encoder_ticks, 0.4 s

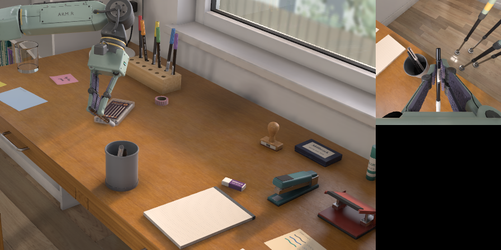R joints -96 101 84 87 -139 -106 -80, 544 289 176, -11 -62 -78, -98 17 0, 9. Torso joints 572. Camera 860 -1061 838, -6 89 -45, 99 9 5
954,3197,3007,3036,467,838,1143,9,572

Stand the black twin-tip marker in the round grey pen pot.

947,3142,2951,3022,270,942,925,0,569
